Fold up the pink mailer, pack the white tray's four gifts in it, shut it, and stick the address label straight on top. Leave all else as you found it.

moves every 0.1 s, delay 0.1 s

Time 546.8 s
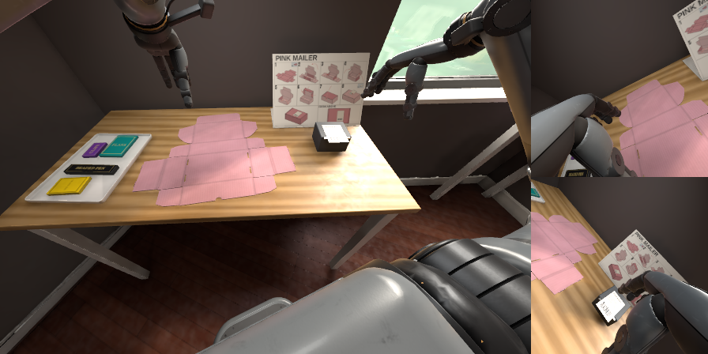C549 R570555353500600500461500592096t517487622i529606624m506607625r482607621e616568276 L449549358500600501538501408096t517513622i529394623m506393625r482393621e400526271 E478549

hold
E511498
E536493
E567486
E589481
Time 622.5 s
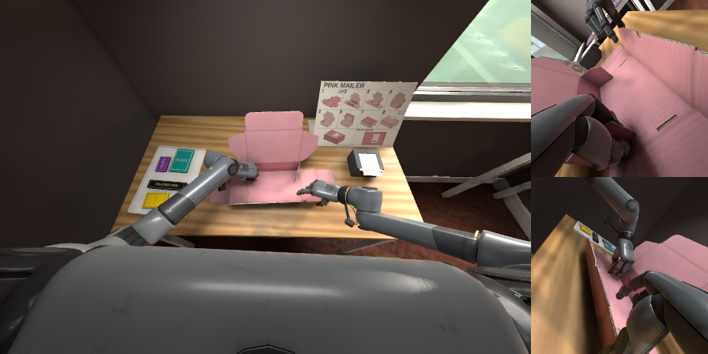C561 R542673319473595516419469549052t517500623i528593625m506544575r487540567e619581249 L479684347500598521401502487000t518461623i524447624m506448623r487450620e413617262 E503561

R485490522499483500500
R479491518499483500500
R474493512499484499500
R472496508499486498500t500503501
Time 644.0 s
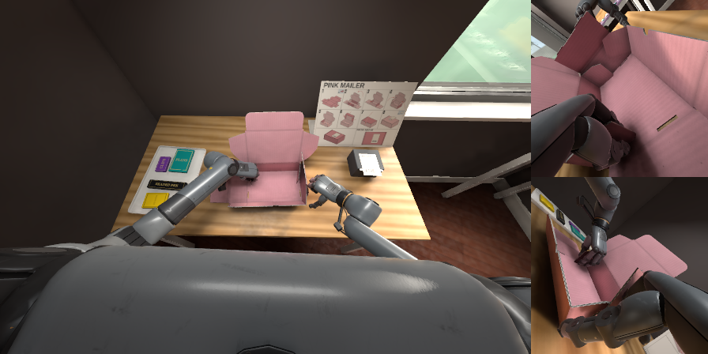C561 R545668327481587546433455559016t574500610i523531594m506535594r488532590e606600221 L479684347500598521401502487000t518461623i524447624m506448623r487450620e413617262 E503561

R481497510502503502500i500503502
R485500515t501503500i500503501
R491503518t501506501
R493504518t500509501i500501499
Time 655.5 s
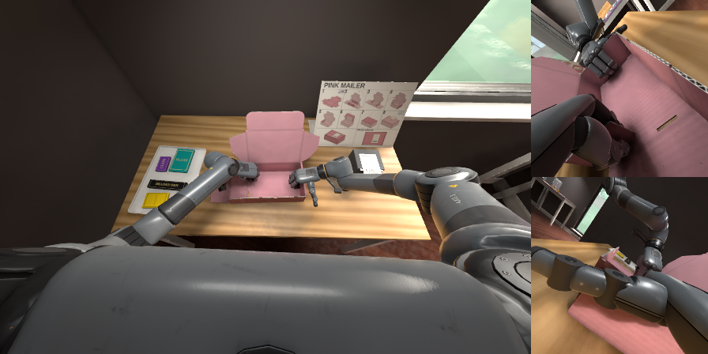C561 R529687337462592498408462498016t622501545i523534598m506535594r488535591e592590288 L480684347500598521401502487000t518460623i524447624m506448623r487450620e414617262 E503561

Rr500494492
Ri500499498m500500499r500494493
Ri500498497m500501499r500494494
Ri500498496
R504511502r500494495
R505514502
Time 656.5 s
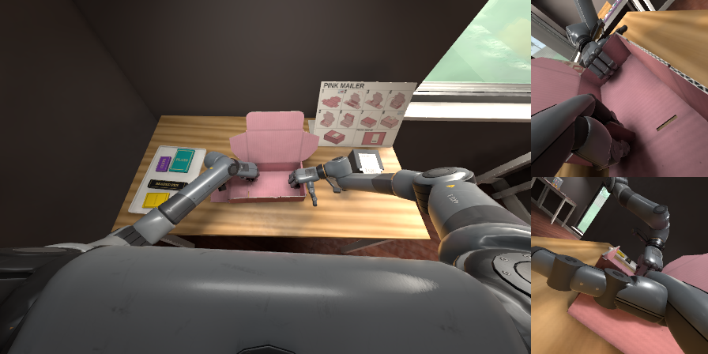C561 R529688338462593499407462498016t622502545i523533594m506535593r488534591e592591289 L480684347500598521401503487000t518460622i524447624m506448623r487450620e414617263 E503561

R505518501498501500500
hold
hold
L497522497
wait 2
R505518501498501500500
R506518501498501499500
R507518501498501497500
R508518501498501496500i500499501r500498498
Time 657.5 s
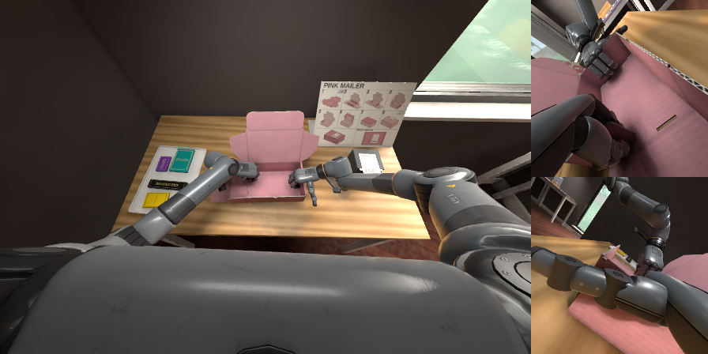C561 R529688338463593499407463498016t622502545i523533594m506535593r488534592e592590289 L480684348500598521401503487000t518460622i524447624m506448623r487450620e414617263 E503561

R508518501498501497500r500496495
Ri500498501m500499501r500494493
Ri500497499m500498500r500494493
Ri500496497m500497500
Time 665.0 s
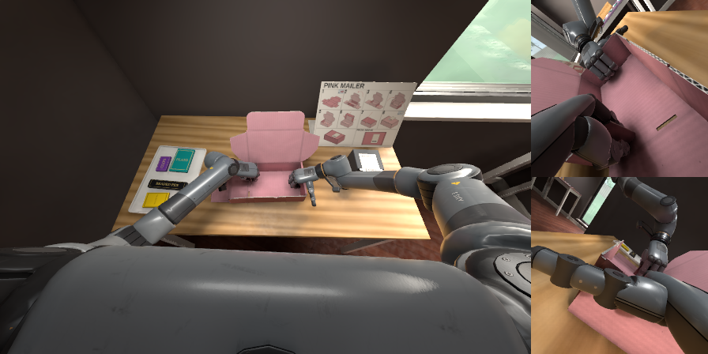C561 R530689339471596500404471498014t623504547i523533596m506535594r488534593e593588290 L480684348500598521401503487000t518460622i524446624m506447623r487449620e414617263 E503561

Ri500497497r500494492
Rm500499498r500494491
Ri500496496r500494490
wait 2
R509517501498502500500
R510518501498502498500
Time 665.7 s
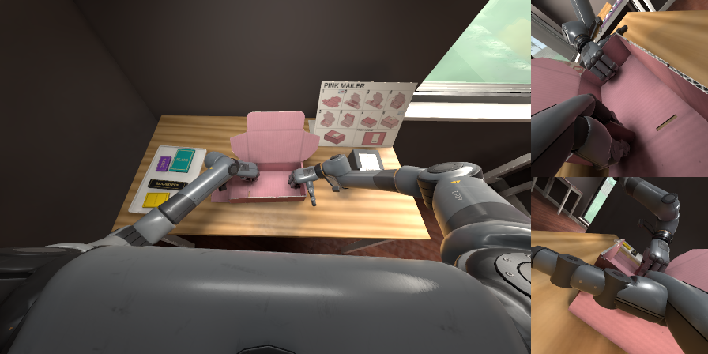C561 R530689338472596500404472498014t623504547i523533596m506535594r488534593e593588290 L480684348500598521401503487000t518460622i524446624m506447623r487449620e414617263 E503561

R511519501498502497500
R512519501498501497500i500499499m500499500r500497497
R513519501498501497500r500495494
Ri500497498r500494493
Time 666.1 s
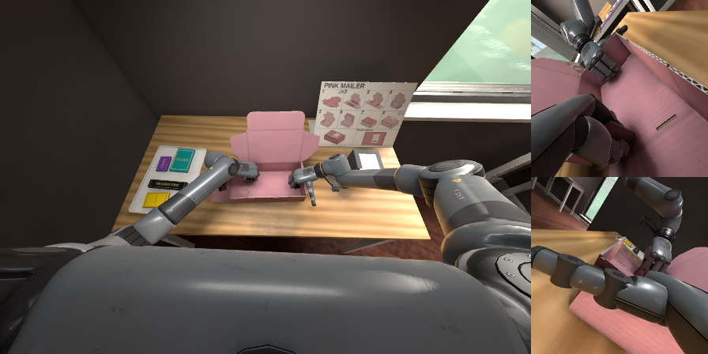C561 R531689338476597500403476498014t623504547i523534596m506536594r488535593e593587291 L481684348500598521401503487000t518460622i524446624m506447623r487449620e415617263 E503561

Ri500495497
Ri500493496m500497498
Rt500500501m500496497r500494492
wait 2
Rt500500499i500499497m500499499r500496497 L496521498t502482492i499511495m500504498r500502499
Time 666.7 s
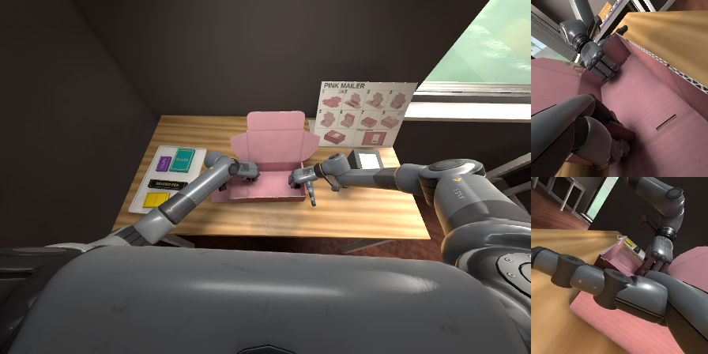C561 R531689338477597499403477498013t623504548i523533597m506535594r488535592e593586291 L481684347501598521401503487000t518460622i524446624m506447623r487449620e415617263 E503561

Ri500499496r500494494 L496519498t500497499i500502500m500501500r500501500
Ri500498495m500499498 L496517498t500501500i500499500m500499500r500499500
Ri500497493m500498497 L497514498t500501500i500499500m500499500r500499500
Ri500495492m500497497 L497507498t500501500i500498500m500498500r500498500
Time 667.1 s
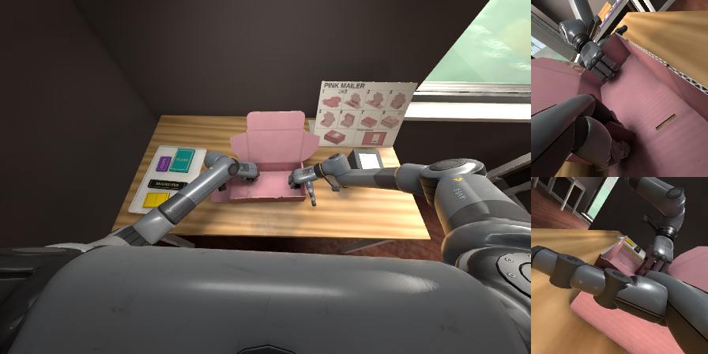C561 R531689338477597500403477498014t623504547i523534597m506536594r488535593e594586291 L480684347500598521401503487000t518462623i524445624m506446624r487448621e414617263 E503561

Ri500494492m500496496 L498497499t500502500i500497500m500497500r500498500
L500486502t500507500i501491500m500491500r499490500
L503475504t500515500i501487500m500486500r499484499
Rt500500501i500498499m500499500r500496496 L504467501500499500500t499516500i501487501m500486501r499486499
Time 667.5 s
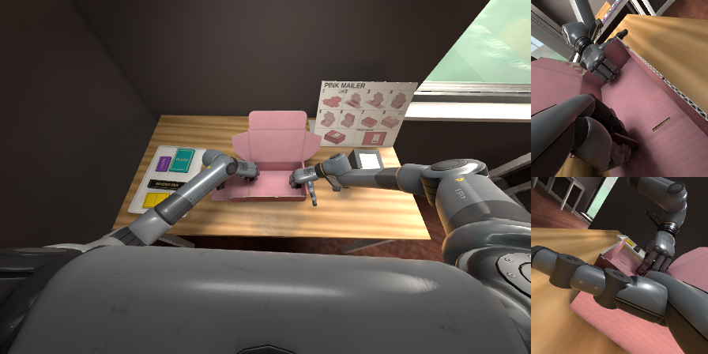C561 R532689338477597500403477498014t623504546i523534595m506535594r488534592e594586290 L479679345499598519401501487012t518467623i525438624m506439623r486440621e413617261 E503561

Ri500497499r500495495 L505463496499496499500t499510501r499489500
Ri500495499m500501500r500494493 L509468483498491496500t499503500r500496500
Ri500494498m500500499r500494492 L513478471498485494500e502509459
Ri500494496r500494491 L516487461497481492500t500499500e510512443
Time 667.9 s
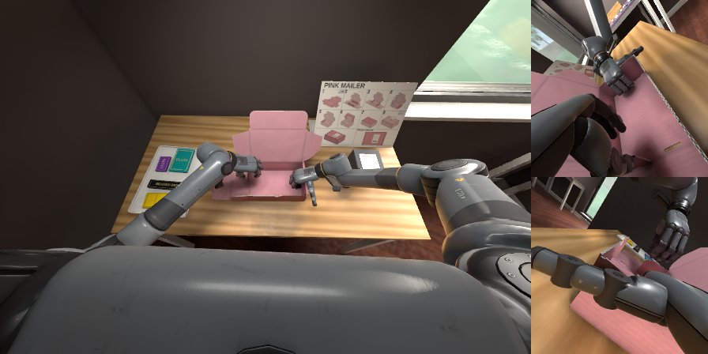C561 R532689338477597500403477498014t623504547i523533597m506535594r488534592e594586290 L481665341500598519402504481035t517480624i526428625m506428624r485427621e409616257 E503561

Ri500494493r500494490 L518492455497478491500
L518494453497477491500
L519494453497477491500
L523496456497478491500e543492424
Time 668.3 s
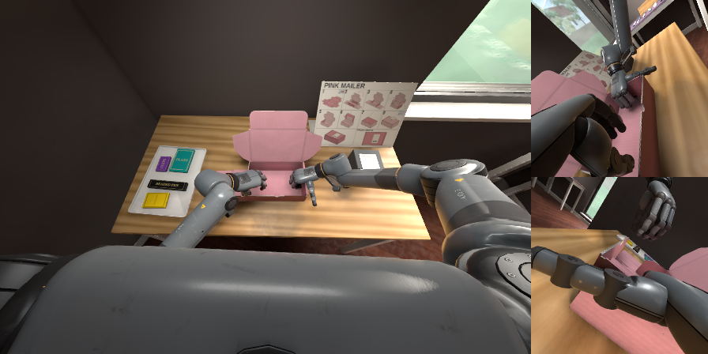C561 R532689338477597500403477498013t623504547i523532598m506535593r488534592e594586290 L488660319509598517416517448034t517479623i526428625m506428624r485427621e415620230 E503561

L528498461498478493500e553485430
L539503472499477496500e558483446
L547507482500479498500e557484465
L536505492500488500500e537490483
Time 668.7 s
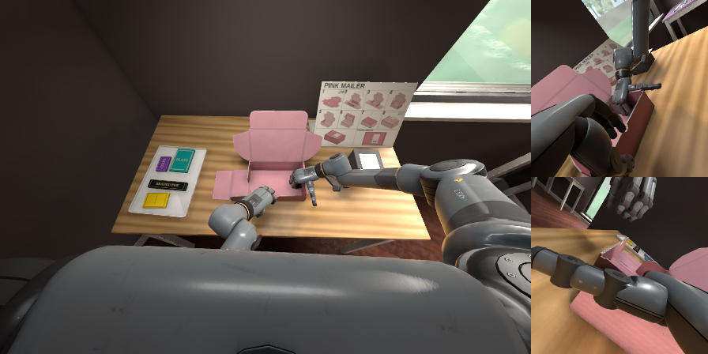C561 R532689338477597500403477498013t623504547i523532598m506535593r488534592e594586290 L498659305514597518437523426034t517479623i526428625m506428624r485427621e436615201 E503561

L516503500
hold
hold
L502502503500500500500
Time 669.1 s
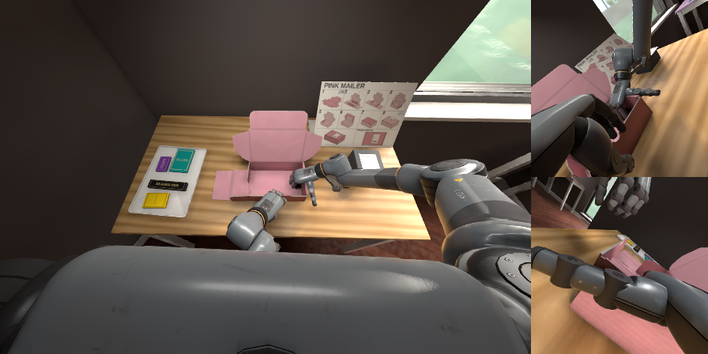C561 R532689338477597500403477498013t623504547i523532598m506535593r488534592e594586290 L507660302512597520446523419034t517479623i526428625m506428624r485427621e446612197 E503561

hold
Lt500501500i500498500
Lt500508502i501490502m500508496r500505498
Lt500520501i502479501m500524478r502521487
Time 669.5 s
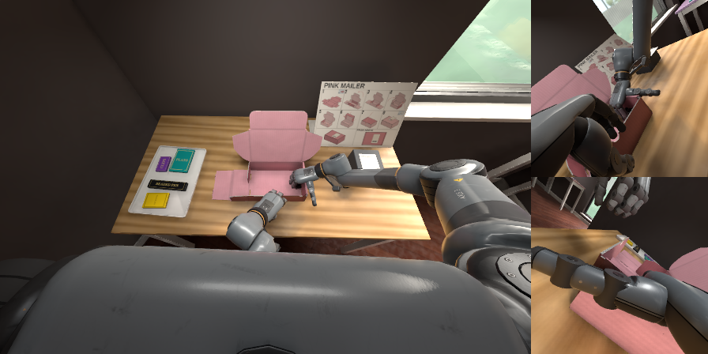C561 R531689338477597500403477498013t623504547i523532598m506535593r488534592e594586290 L507660302512597520446523419036t517479624i526427625m506428624r485427620e446612197 E503561

Lt500527499i502476499m500525463r502531467
Lt500525497i502479497m500515463r501523458
Li501487497m500505478r500510466
Lm500503491r500502481
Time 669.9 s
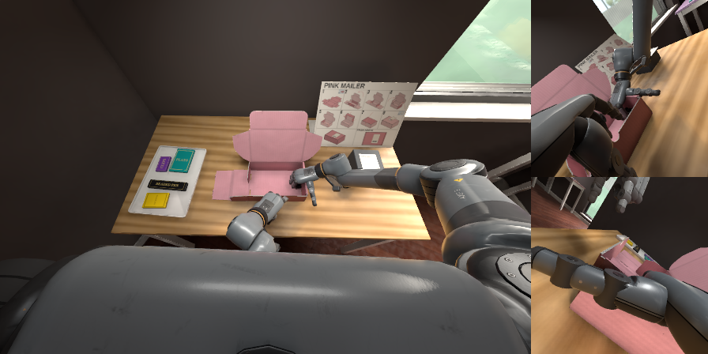C561 R531689338477597500403477498013t623504547i523532598m506535593r488534592e594586290 L507660302512597520446523419066t516509623i529398625m506455583r487459580e446612197 E503561

Lm500501494r500500492
Lr500500496
L509508505499501500500t500495502i499510502e496506508
L521521509499502500500t500490502m500500499e491515523
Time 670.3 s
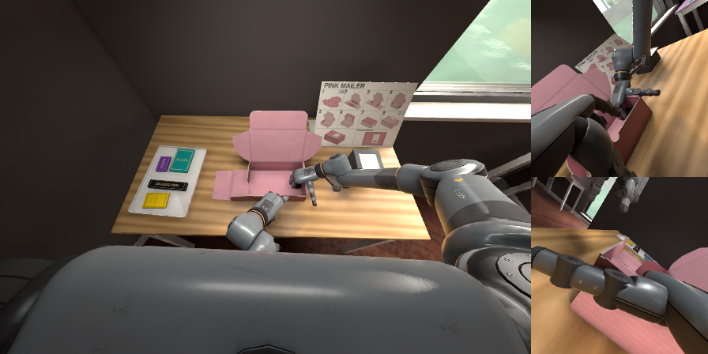C561 R531689338477597500403477498013t623504547i523532598m506535593r488534592e594586290 L507660302512597520446523419070t516512622i529395623m506456576r487460568e446612197 E503561

L526529512t500489501i499509501e489519531
L523530511500502500500t500496500e489516531
L515526508i500502500e489511525
L509521507t500502499e489508520
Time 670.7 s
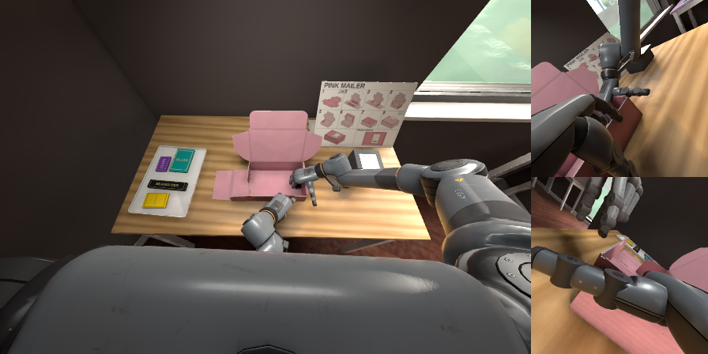C561 R531689338477597500403477498013t623504547i523532598m506535593r488534592e594586290 L516671305513597519443523421054t517502625i528406625m506456575r487460567e442618208 E503561

L505515508t500499499e491507517
L503509510i500503500e493506515
L502504510t500490502i499511501m500500498r500500498e495504511
Lt500498500i500502500m500500499r500500499e498501506
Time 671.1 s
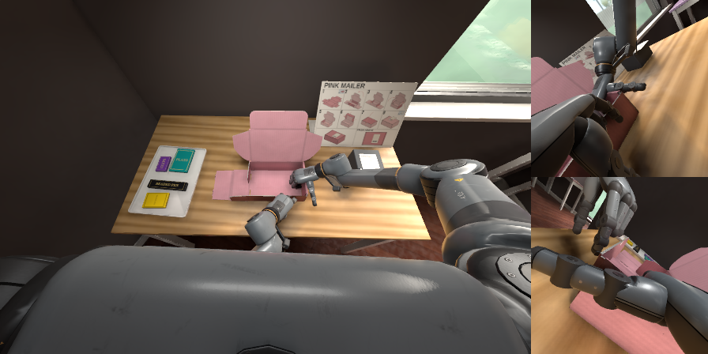C561 R531689338477597500403477498013t623504547i523532598m506535593r488534591e594586290 L518676307513597520443524421052t517501624i528409625m506456575r487460567e438621215 E503561

Li500496500m500500501
L502502503t500503499m500500501r500500501
hold
L502502504
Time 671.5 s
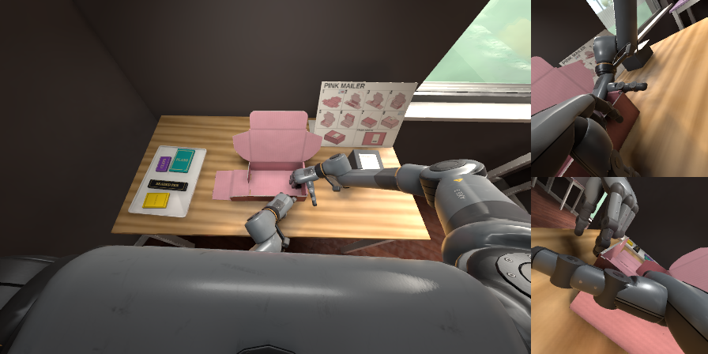C561 R531689338477597500403477498013t623504547i523532598m506535593r488534592e594586290 L518676308513597520443524421051t517500624i528408626m506456575r487460566e437622217 E503561

L502501506
L502501507
L502502507
L502502507
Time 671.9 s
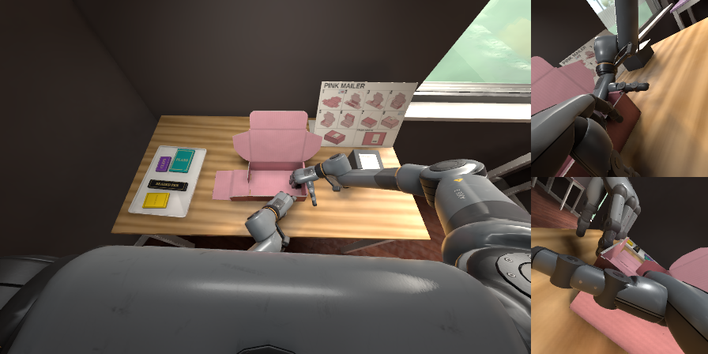C561 R531689338477597500403477498013t623504547i523532598m506535593r488534592e594586290 L518676309513597520443524421052t517500624i528407626m506456575r487460567e438622218 E503561

L501502508
L501502508i500498499
hold
hold
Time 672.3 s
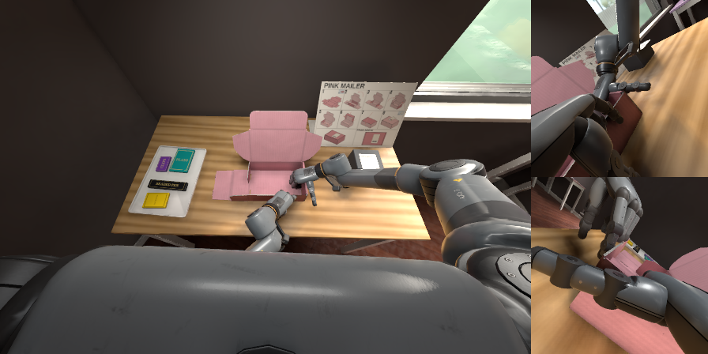C561 R531689338477597500403477498013t623504547i523532598m506535593r488534592e594586290 L518676311513597520443524421051t517500624i528410625m506456575r487460567e437623219 E503561

L501502506i500496499
L501502507i500495499
hold
L501502506
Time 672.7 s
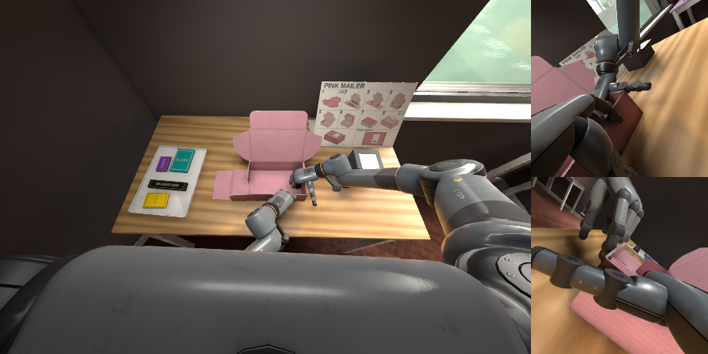C561 R531689338477597500403477498013t623504547i523532598m506535593r488534592e594586290 L518676311513597520443524422051t516500624i528409625m506456575r487460567e437623220 E503561

Li500494500
L501502507
hold
Li500493499
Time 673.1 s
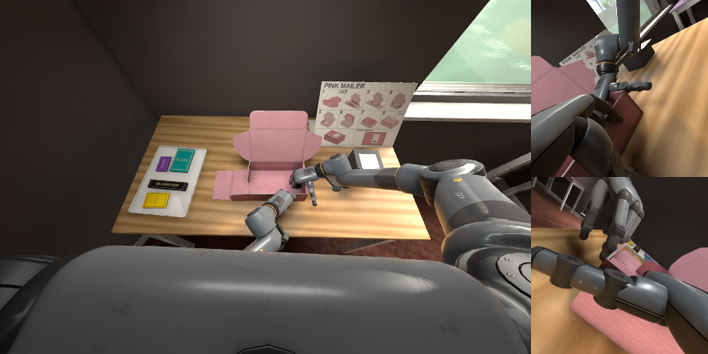C561 R532689338477597500403477498013t623504547i523532598m506535593r488534592e594586290 L518676311513597520443524422051t516500624i528409625m506456575r487460567e437623220 E503561

hold
Li501493498
R508516499 Li501492498
R507514499498501502500
R505512499498501504500
R502511498499501504500i500501497r500501503
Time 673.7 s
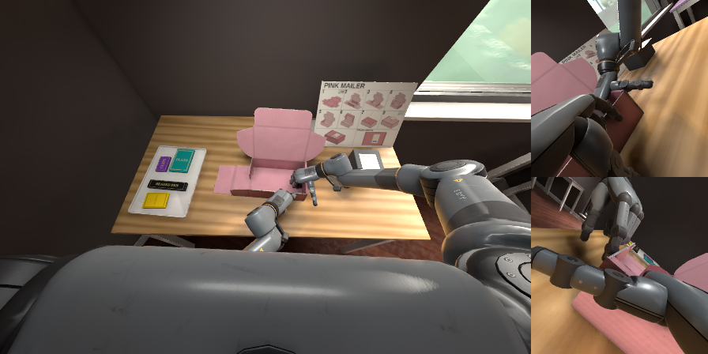C561 R532689338475597499403475499013t623504547i523531597m506535593r488531587e594586289 L517676312513597520443524421053t517500624i528406624m506456575r487460567e437623220 E503561

R502510498499501504500i500503499r500503506
R501510498498501505500i500504500r500505508
R500510498499500505500t500500499i500502499r500502502 Li500496500
R499509498499500505500i500499500r500499498
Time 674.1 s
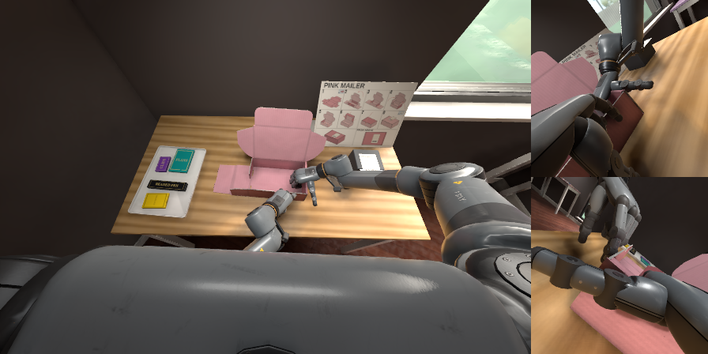C561 R531689338472596499404472500014t623504547i523534595m506535593r488534594e593587288 L517676312513597520443524421053t517500624i528406624m506456575r487460567e437623220 E503561

R500509498499500505500t500501499 Li500497500
Ri500498500r500498498
hold
Rt500500501
Li500497499
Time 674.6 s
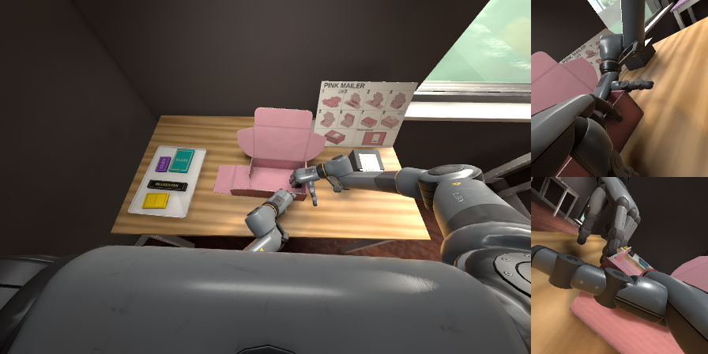C561 R531689338470595499405470500013t623504546i523533595m506535593r488532590e593588288 L517676312513597520443524421053t517500624i528406625m506456575r487460567e437623220 E503561

Rt500500502 Li500498499
hold
L501501502
hold
R501511498
R501513498t500500499 Li500498500
R501515498499500503500
R501516498t500501498 Li500499500
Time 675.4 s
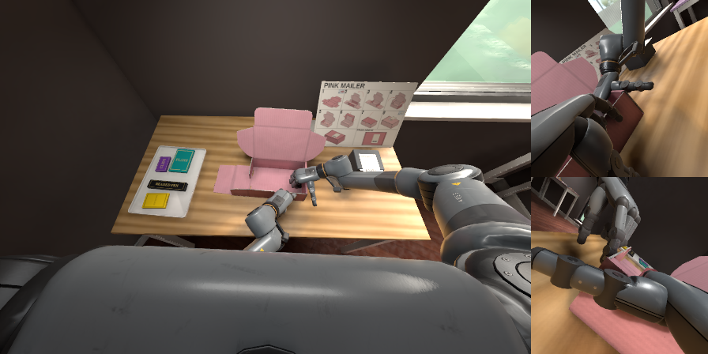C561 R531689338470595499405470500014t623503547i523533595m506535593r488532590e593588288 L517676312513597520443523421053t516500624i528406625m506456575r487460567e437623220 E503561

hold
R501515497 Li500501500
R501516497t500500501 Li500502500
Rt500499503
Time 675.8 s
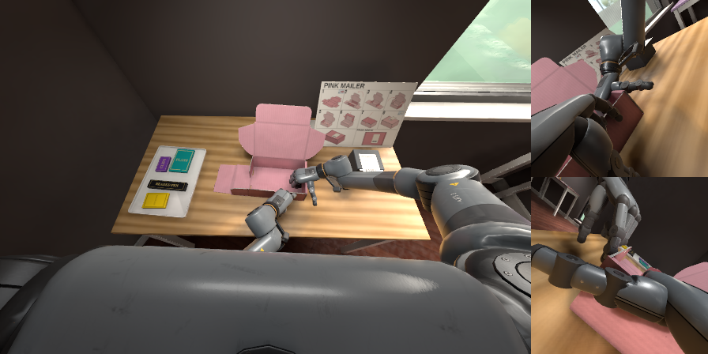C561 R531689338470595499405470500014t623504545i523533595m506535593r488532590e593589288 L517676312513597520443524421053t516500624i528405625m506456575r487460567e437623220 E503561

Rt499499504
Rt499499505
hold
Rt500500501
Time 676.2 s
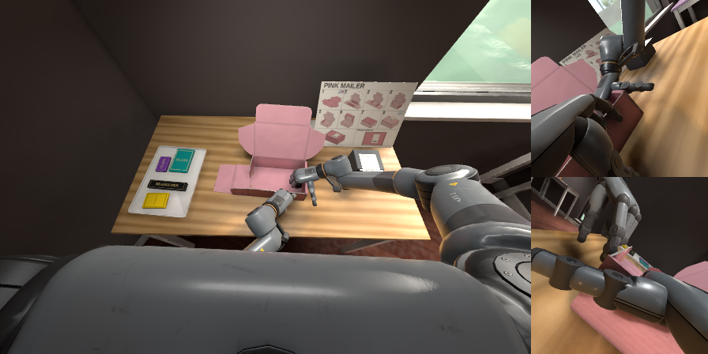C561 R531690339470595499405470499015t622502548i523533595m506535593r488532590e592589288 L517676312513597520443524421052t517500624i528407625m506456575r487460567e437623220 E503561

Rt500501498
Rt501502495
Rt501502494
Rt501502494 L500498500e496500501
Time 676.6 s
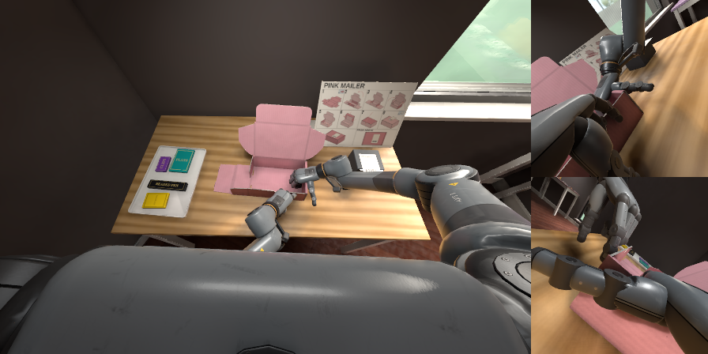C561 R531690339470595499405470500013t623504546i523533595m506535593r488532590e592589288 L517676312513597520443524421052t517500624i528407625m506456575r487460567e437623220 E503561

R501516497t501501497 L499492496e490499499
Rt500500501 L493483494
Rt499498505 L484475496
Rt497497508 L475474502499503500500
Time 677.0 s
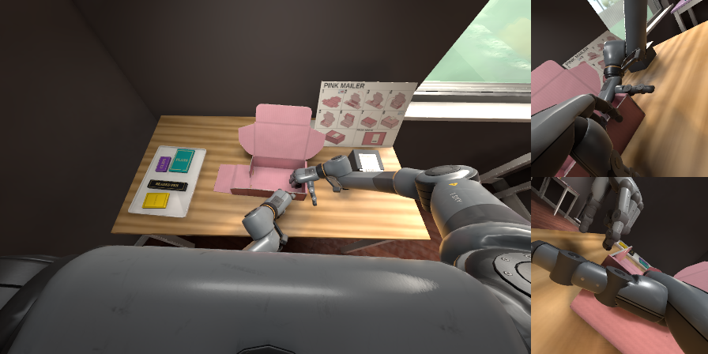C561 R531690339470595500405470500013t623504543i523533595m506535593r488532590e592589288 L516672310513597520443524421052t517500624i528407625m506456575r487460567e433622219 E503561

Rt497496509 L467477510500507500500
Rt498498507 L461480517501511499500
Rt500500502 L458484522501514498500
Rt502503496 L457486524500515497500
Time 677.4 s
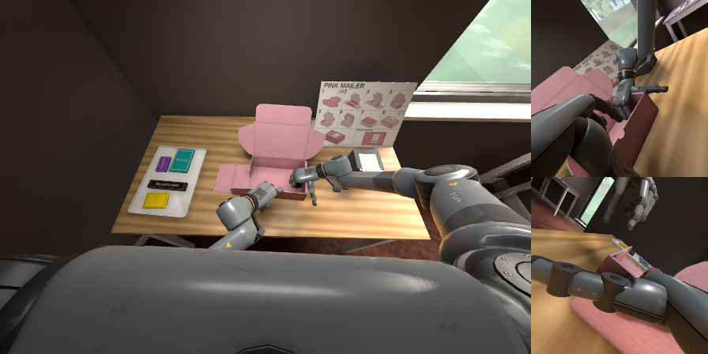C561 R531690339470595499405470500018t620500552i523533595m506535593r488532590e592589289 L502661312515597519436525427052t517500624i528407625m506456575r487460567e415619224 E503561

Rt503506490 L457486524500515497500
Rt503508486 L457486524501515498500
Rt502507487 L457487525501516498500
Rt501503494 L466490521500512498500
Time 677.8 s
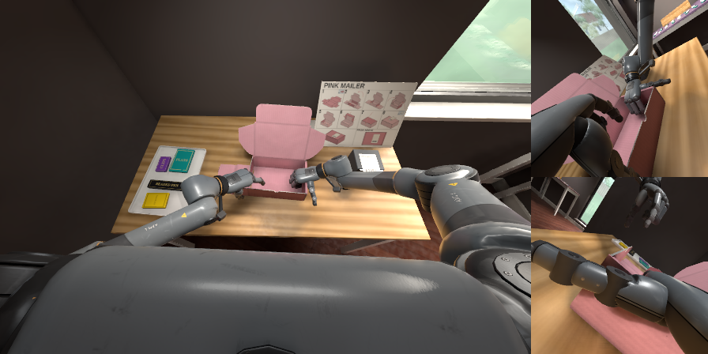C561 R531690339470595500405470499012t623505543i523533595m506535593r488532590e592589288 L484655320523596517423529444052t517500624i528407625m506456575r487460567e388602241 E503561

Rt500499504 L482495514
R501516496
Rt499499504
hold
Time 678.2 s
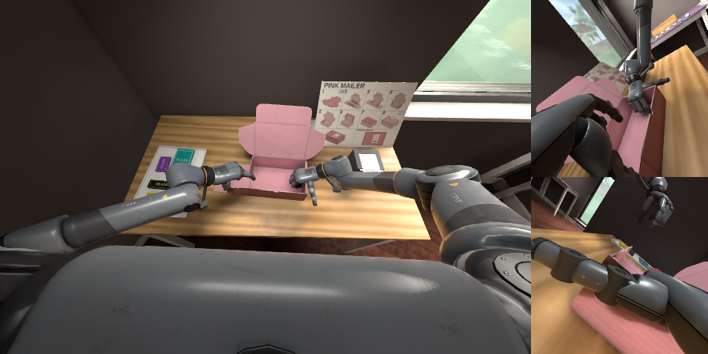C561 R531690339470595500405470499012t624505541i523533595m506535593r488532590e592589288 L475651324526595515418530452052t517500624i528407625m506456575r487460567e378586252 E503561

hold
hold
hold
L502501504
hold
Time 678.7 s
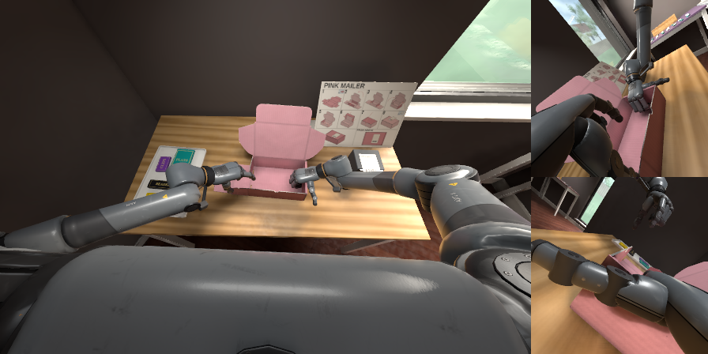C561 R531690339470595499405470499012t623505541i523533595m506535593r488532590e592589288 L475651324526595515418530452052t517500624i528407625m506456575r487460567e378586252 E503561

hold
hold
L500520504
L499538507500501500500
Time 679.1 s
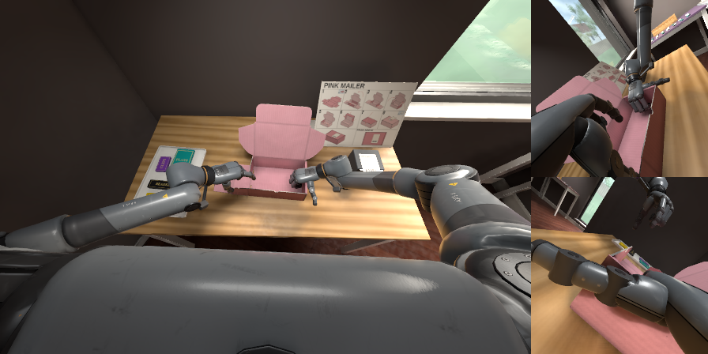C561 R531690339470595499405470499012t623505541i523533595m506535593r488532590e592589288 L475652325526595515418530452052t517500624i528407625m506456575r487460567e378586253 E503561

L499543510
L500537513
L500526518500503500500
L501514522499506500500
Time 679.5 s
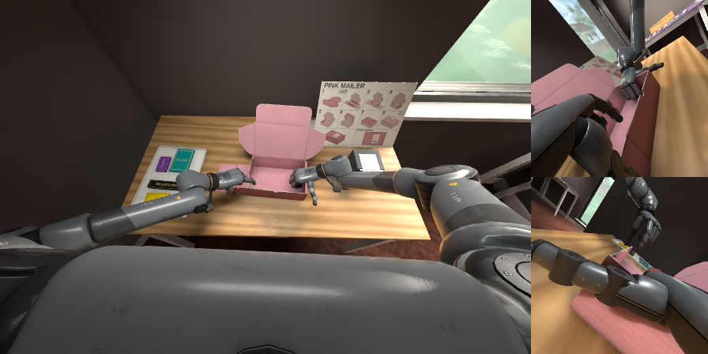C561 R531690339470595500405470499012t623505542i523533595m506535593r488532590e592589288 L475669328527595514417531453052t517500624i528407625m506456575r487460567e382592256 E503561

L504506521499507500500
L506503517499507500500
L511502512499508499500
L509501512500508500500
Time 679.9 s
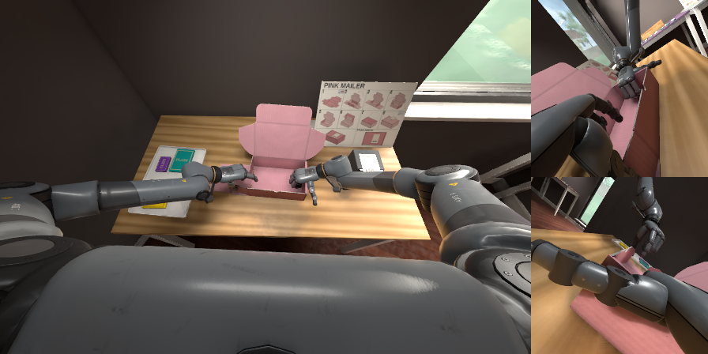C561 R531690339470595500405470499012t623505541i523533595m506535593r488532590e592589288 L476671335529595511413531462053t517501624i528407625m506456575r487460567e384582276 E503561

L507501517500509501500
L513501519500513501500
Rt500500501 L520500518500516501500t499498500e552469552
Rt500500502 L528501512499517502500e550481539
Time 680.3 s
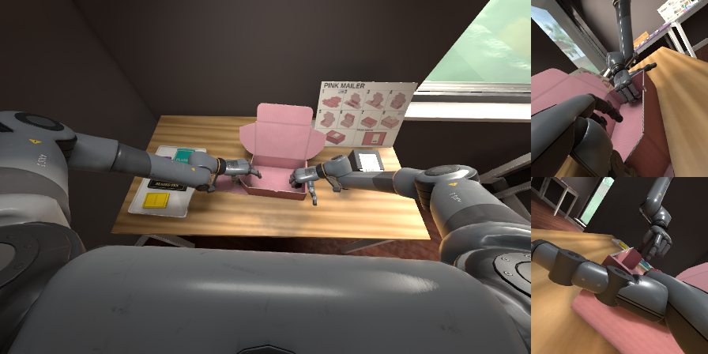C561 R531690339470595499405470500012t623505542i523533595m506535593r488532590e592589288 L481671341530595508408531477054t518502623i528407625m506456575r487460567e396566299 E503561

L531502506499514503500t499497500e541491526
L532503499499510504500
Rt500501502 L530503494499507505500
L529504488499505506500
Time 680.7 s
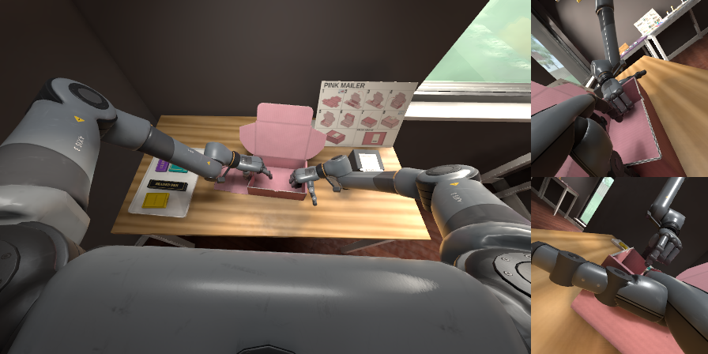C561 R531689339470595499405470500013t623504543i523533595m506535593r488532590e593589288 L493671341526596502404526494053t517501623i528407625m506456575r487460567e414560311 E503561

Rt500501502 L526504484499504506500
L522503479499504506500t500497501
L511502489
L494501512500499498500
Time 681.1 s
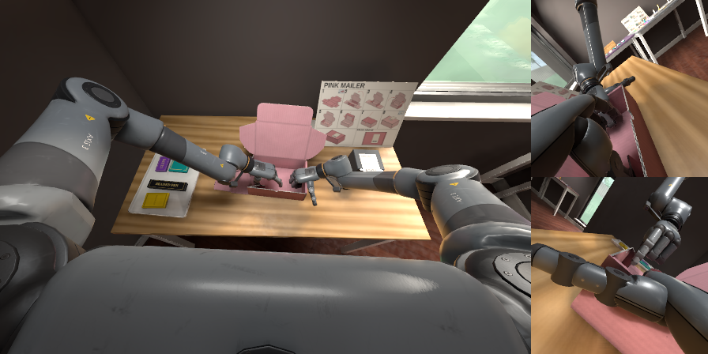C561 R530689339470595499405470500014t623503544i523533595m506535593r488532590e592589288 L502672333518598499402518500052t516500624i528407625m506456575r487460567e418561313 E503561

L479499528500496494500
L471497528500494493500t501500500
L468493521500493493500t501502500
L466488513500491494500e472490488
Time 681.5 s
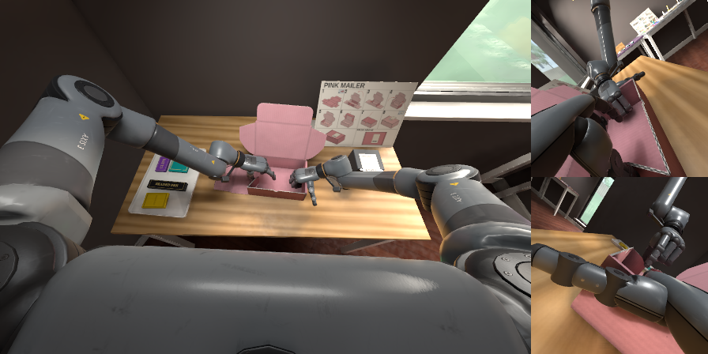C561 R530689338470595499405470500014t623503544i523533595m506535593r488532590e592589288 L493670342526597502404526494050t516498624i528407625m506456575r487460567e416560312 E503561

L473487507500492496500e473489487
L487493504
L498500503499499500500
hold
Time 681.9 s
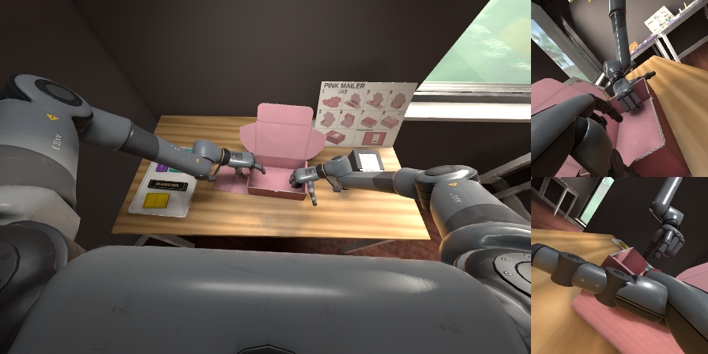C561 R531690339470595499405470500014t623503544i523533595m506535593r488532590e593589288 L484665344531595504406531486052t517500624i528407625m506456575r487460567e407557308 E503561

hold
hold
L483495508497494504500i500503500
L466490514495488508500t500496498i499509493
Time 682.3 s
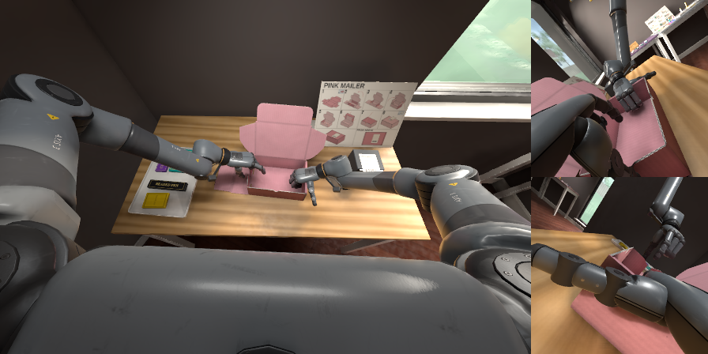C561 R531690339470595499405470500014t623503544i523533595m506535593r488532590e592589288 L484665344530595504406531485052t517500624i528407625m506456575r487460567e407557308 E503561

L459490517494486508500t500491492i499512487
L460494517495489507500t500489487i500504493
L461504517497494504500t500496493i500502494e493494495
L461514517t500497493e494510496
